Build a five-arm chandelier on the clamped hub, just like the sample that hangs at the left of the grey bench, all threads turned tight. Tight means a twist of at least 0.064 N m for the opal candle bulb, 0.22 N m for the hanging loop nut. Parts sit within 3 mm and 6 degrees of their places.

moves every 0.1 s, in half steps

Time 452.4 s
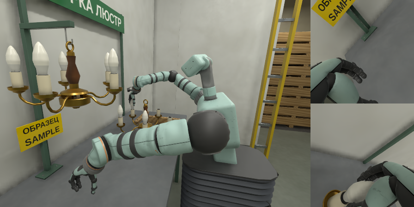C514 R459574534501600500444500583040t512513604i520566605m505566605e538523552 L441605358500600500596500473045t512490604i520432605m506432605e527536323

R502496502498396502500
R502496502498396502500
R502498502498396500500
R502498502498396500500
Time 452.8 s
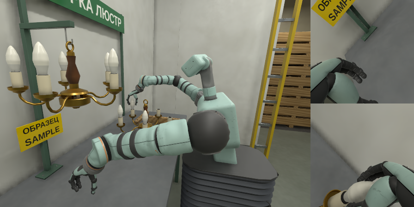C514 R459574534501600501402501519040t512513604i520566605m505566605e548533565 L441606358500600501596500473045t512490604i520432605m506432605e527536323

R502498504498396502500
R502498504498398502500
R502498502498398500500t500501500i500499500m500499500
R500498500498396498500t500505500i500495500m500495500
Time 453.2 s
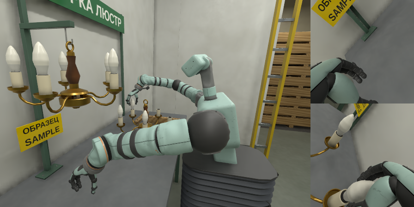C514 R459574535500600501417501444040t512513604i520566605m505566605e547542567 L441605358500600500596500473045t512490604i520432605m506432605e527536323

R500498500498396498500
R502498498496422500500t500505500i500495500m500495500
R504498498498466500500t500504500i499500500m500498500
R506496499500520500500t501504499i499498499m500498499e509490507
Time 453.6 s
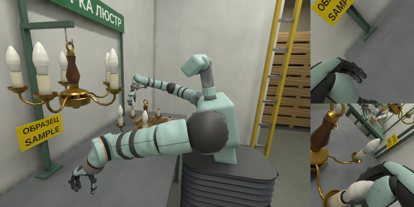C514 R459574534500600500458500409031t512517605i520561605m505561605e537547561 L441606358501600500596500473045t512490604i520432605m506432605e527536323

R504496500500570500500t501511498i499495499m500496498
R504496502500596500500t502518495i499491498m500492497
R504496500500602500500
R504496500498604502500t502517495i499490498m500490497
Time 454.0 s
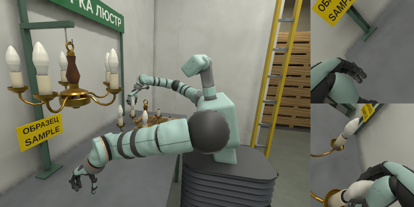C514 R459575535501600501412501452028t513520604i520561605m505560605e548541567 L441605358500600500596500473045t512490604i520432605m506432605e527536323

R502496498498604502500
R502496498500604502500
R502496498500604500500e474452466
R502494498500604500500
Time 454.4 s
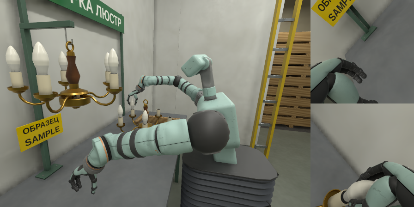C514 R459575534501600499404501528028t512519604i520560605m505560605e548531564 L441605358500600500596500473045t512490604i520432605m506432605e527536323

R502494500502604502500
R502496500502604502500
R502496500502604500500t502517496m500492498
R502494500502606500500t501508498i500496499m500496499
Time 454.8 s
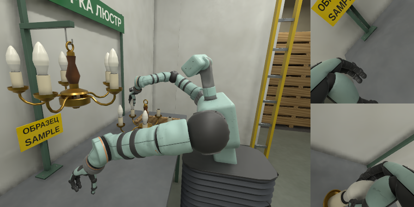C514 R459575534500600499451501587028t513519604i520560605m506559605e537522550 L441606358500600500596500473045t512490604i520432605m506432605e527536323

R502494500502604500500t499500500i500501500m500501500
R502494500502576500500t500499500
R502494500502536502500t500499500i500502500m500502500
R504494502502482502500t501498500i500502500m500502500
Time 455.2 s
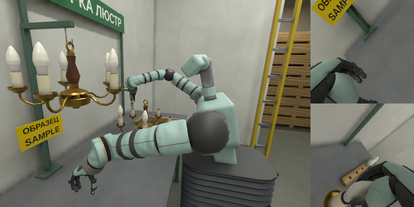C514 R459575534500600500504500600032t512517604i520562605m506562605e528518536 L441606357501600500596500473045t512490604i520432605m506432605e527536323

R504496504500432500500t501497500i500503500m500503500
R504498502500404500500t500496500i500503500m500503500
R502498502500398500500
R502498502500396500500
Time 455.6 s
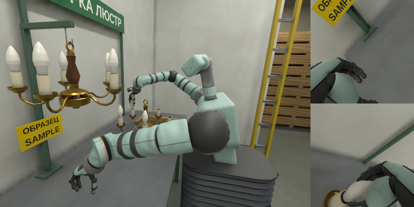C514 R459574534500600500444500583038t512514604i520565605m506565605e538523552 L441605358500600500596500473045t512490604i520432605m506432605e527536323

R502498502498396500500i500501500m500501500
R502496502498396500500e550540555
R502496504498396502500
R504496502498396502500
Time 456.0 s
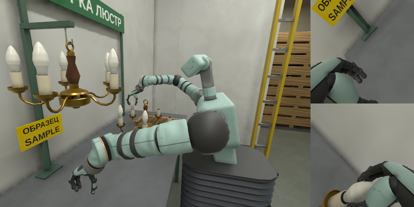C514 R459574534501600501402501519040t512513604i520566605m506566605e548532564 L441606358500600501596500473045t512490604i520432605m506432605e527536323

R502498502498398500500
R500498502498398500500
R500498502498396500500t500501500
R502498502498396500500t500505500i500495500m500495500
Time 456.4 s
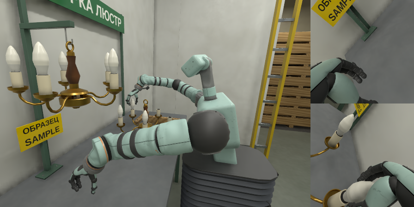C514 R459574534500600501417501444040t512513604i520566605m506566605e547541567 L441605358500600500596500473045t512490604i520432605m506432605e527536323

R502498500498396500500
R502498498498422500500m500495500
R502500498498466500500t500504500m500498500
R504498500t501500500i499500500
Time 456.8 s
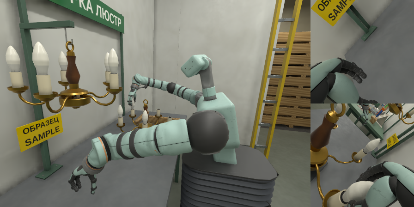C514 R459574534499600500458500409032t513517604i520561605m506561605e538546561 L441606358500600500596500473045t512490604i520432605m506432605e527536323

Rt501508499i499497500m500497499
Rt501515497i499493499m500493498
R502498500500528498500t501518495i499491498m500491497
R502498500500570498500t501517496
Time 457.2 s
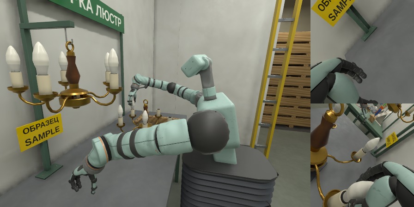C514 R459574534500600500450500413029t513519604i520560605m506560605e539546562 L441606358500600500596500473045t512490604i520432605m506432605e527536323

R504496502500594500500t501518495i499491498m499491497e557466530
R504496502500600502500
R504498500500604502500
R502496500500604502500
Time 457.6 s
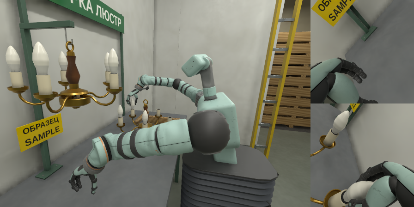C514 R459575534501600501405501470028t512519604i520560605m505560605e550537567 L441605358500600500596500473045t512490604i520432605m506432605e527536323

R502496500498604502500
R502496500500604502500
R502496502502604500500
R502496502502604500500
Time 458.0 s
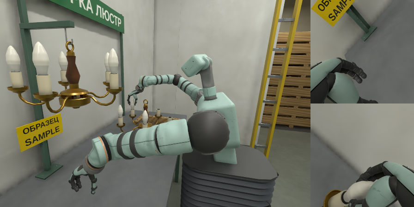C514 R459575534501600499411501546028t512519604i520560605m505560605e545528561 L441606358500600500596500473045t512490604i520432605m506432605e527536323

R502496502502604500500
R502496502502604500500t502517496
R502496502502604500500t501508498i500496499m500496499e438464408
R504496502502602500500t500500499i500501500m500501500
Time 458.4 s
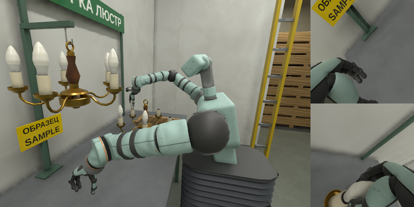C514 R459575534500600499470501595028t512519604i520560605m505560605e534520545 L441606357500600500596500473045t512490604i520432605m506432605e527536323

R504494502504576500500t500499500
R502494500504534500500t500499500i500502500m500502500
R504496502502482500500t500498500i500502500m500502500
R504498504500434498500t500497500i500503500m500503500
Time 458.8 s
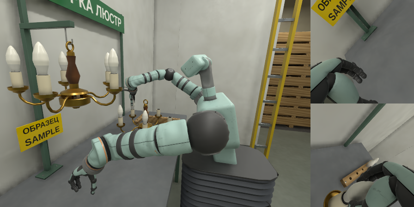C514 R459575534500600501496499600033t512517604i520563605m505563605e530518538 L441606357500600500596500473045t512490604i520432605m506432605e527536323

R504498502498408500500t500497500i500503500m500503500
R504496502498400500500t500497500
R502496502500400500500
R502498502500400502500i500501500
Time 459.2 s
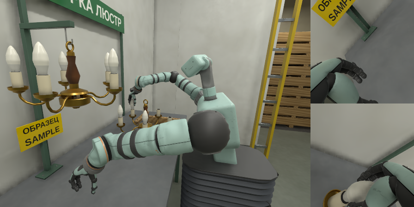C514 R459575534501600500431500573039t512514604i520565605m505565605e540525555 L441605358500600500596500473045t512490604i520432605m506432605e527536323

R502498502498400502500
R502496502498400500500
R502496504500400500500e527536531
R502498504498398500500
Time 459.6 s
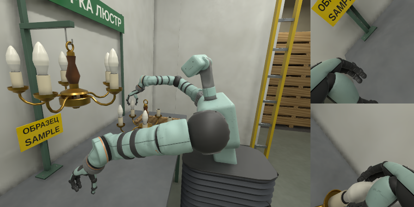C514 R459575534501600501400501505040t512513604i520566605m505565605e549534565 L441605358500600500596500473045t512490604i520432605m506432605e527536323

R502498502498400500500
R502498502498400502500m501501500
R500498502498400500500
R502498500498398500500m501500500
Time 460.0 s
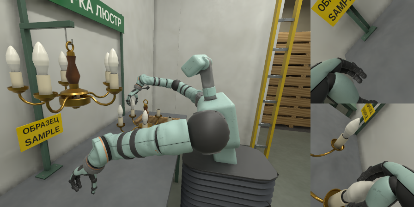C514 R459575535500600501423501436040t512513604i520566605m506566605e546542566 L441605358500600500596500473045t512490604i520432605m506432605e527536323

R502496498498398500500t501505500i500495500m500495500
R502496498498400500500e411538435
R502498498498426500500m499495500
R502504500500466498500t500503500i500496500m500496500
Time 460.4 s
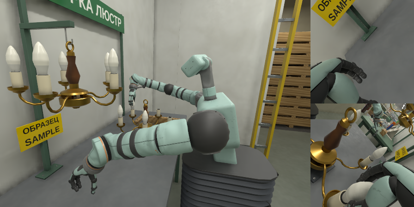C514 R459574534499600499481499402032t513517604i520562605m505561605e531549556 L441606358500600500596500473045t512490604i520432605m506432605e527536323

R504498500502510498500t500503500i500499500m500499500e498516498
R506498501500548500500t501510499i499496500m500496499
R504498504500568500500t502518496i499493499m500494498
R504498502500572500500t502518495i499492498m500493497
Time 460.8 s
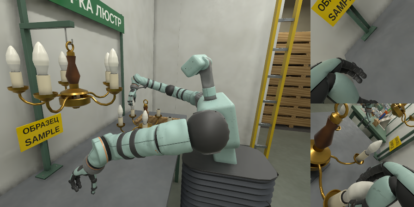C514 R459575534501600500455501410029t512519604i520561605m505561605e536551561 L441605358500600500596500473045t512490604i520432605m506432605e527536323

R504498500498574502500t502518495i499490497m500490497
R504498500498574502500i499489498
R502496500498554500500
R502496500t504518496i498490498
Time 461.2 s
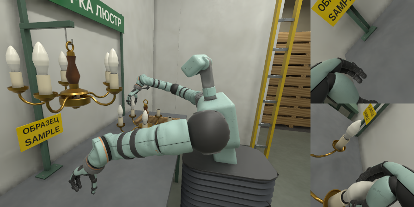C514 R459575534500600500418500443028t510519604i521559605m506560605e545549567 L441605358500600500596500473045t512490604i520432605m506432605e527536323

hold
R502498500500502502500t506517496i498491498
Ri498492498m499491497
R504498502500500500500t506516496m499492498
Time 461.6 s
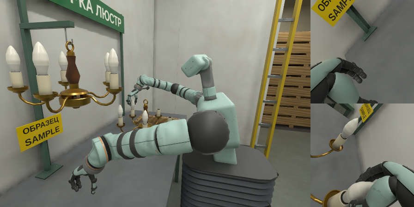C514 R459575534499600500417500445028t511519604i520559605m506560605e546549568 L441605358500600500596500473045t512490604i520432605m506432605e527536323

Ri499493498
Ri499492498
R502498502500516500500
R502498500500540500500t505517496i498491498m500491497
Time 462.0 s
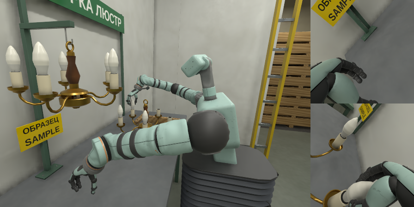C514 R459575534500600500414500448028t511519604i521560605m505560605e546548568 L441606358500600500596500473045t512490604i520432605m506432605e527536323

R502498500500540500500
R502496500500520502500t506517496
hold
hold
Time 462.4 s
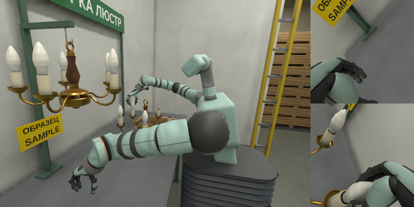C514 R459575534500600500407500464028t511519604i520559605m506560605e548546568 L441606358500600500596500473045t512490604i520432605m506432605e527536323

R504498502
hold
R506498503
hold
Rt507515496
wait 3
R506498503t507516496
hold
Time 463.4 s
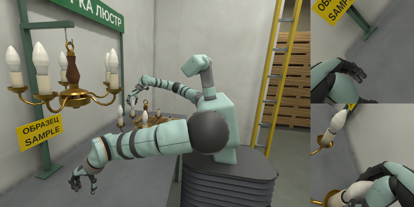C514 R459575534500600500407500464028t513520604i520561605m506561605e548546569 L441606357500600500596500473045t512490604i520432605m506432605e527536323

hold
hold
R507496505t505517495i498489497m499489496
hold
R507498505500502500500i498488497
hold
Rt505516496
hold
hold
R507496505
hold
R509498505
hold
hold
hold
R509496507
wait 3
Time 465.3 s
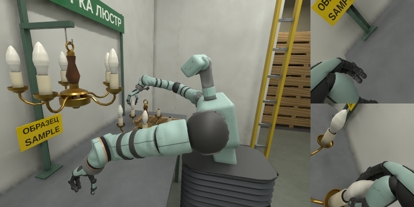C514 R460575535500600500407500464028t513522604i521562605m505562605e549546569 L441606357501600501596500473045t512490604i520432605m506432605e527536323

R506498503500506500500
R502498502500514500500
R500496500500526500500
R498496498500536500500
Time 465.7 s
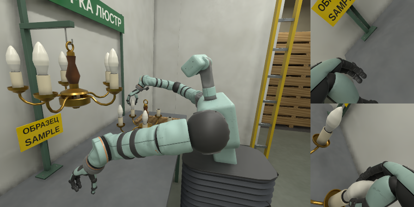C514 R459575534500600500403500474028t512521604i521561605m505562605e549545569 L441605358500600500596500473045t512490604i520432605m506432605e527536323

R500498498500550500500
R502498500500564500500
R502498500500568500500
R502496498500562502500t511516496i498490498m500491498
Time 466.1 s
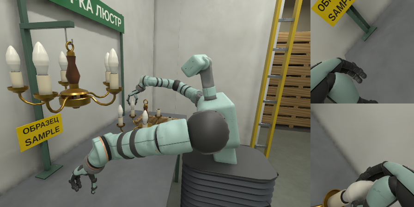C514 R459575535501600500401501517026t507520604i521560605m505559604e547541567 L441605358500600500596500473045t512490604i520432605m506432605e527536323

R502496496500540502500t513515497m500493499e484482486
Rt514514497i498491498m500495499
Rt513512497i498492498
Rt511510498i498493498m500496498
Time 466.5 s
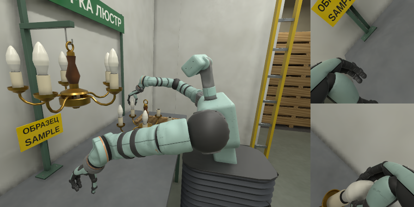C514 R459575535500600500406500533027t509519604i521560605m505558605e546538565 L441605358500600500596500473045t512490604i520432605m506432605e527536323

R502496496t507507499i498495499m500497499
Rt502503500i500499500m500499500
Rt499500500i500501500m500500501
Rt499500500m500501500
Rt500499500i500502500m500502500
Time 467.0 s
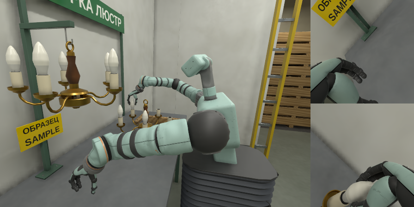C514 R459574534500600500406500533031t507518604i520561605m505560606e546538565 L441605358500600500596500473045t512490604i520432605m506432605e527536323

Rt501498500i500503500m500502499
Rt502495500i500505500m500505500
Rt504492500i500506500m500507500
Rt504495500i500504500m500505500
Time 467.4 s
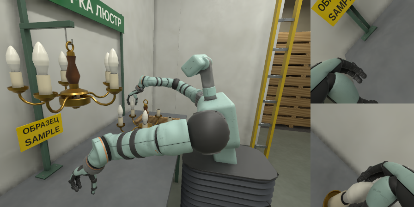C514 R459574534500600500406500533042t510512604i521567605m505566605e546538565 L441606358500600500596500473045t512490604i520432605m506432605e527536323

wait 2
Rt501500500
R502496500
R504484500
R504466502t500499500i499501500m501501500
